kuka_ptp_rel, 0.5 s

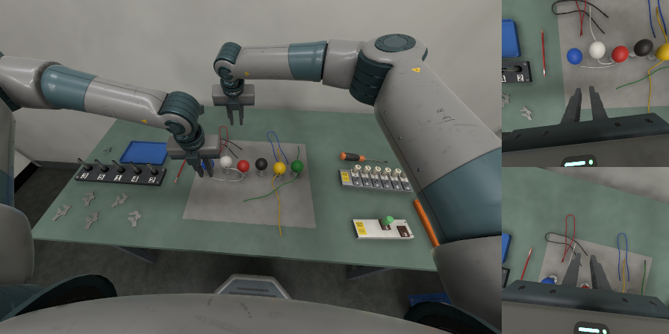R joints 94 2 -101 76 -99 75 72, 700 99 171, 28 3 -96, 9 -100 0, 24. L joints 97 42 -107 133 -102 78 98, 474 176 140, 12 1 -99, 9 -100 0, 20. Torso joints 731. Base. Camera 130 6 646, 60 4 -80, 7 -100 0

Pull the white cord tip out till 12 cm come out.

R: PTP_REL {A1 0.01, A2 0.08, A3 0.01, A4 0.13, A5 -0.03, A6 0.00, A7 0.06}
L: PTP_REL {A1 0.01, A2 -0.08, A3 0.01, A4 0.03, A5 0.00, A6 0.04, A7 0.10}
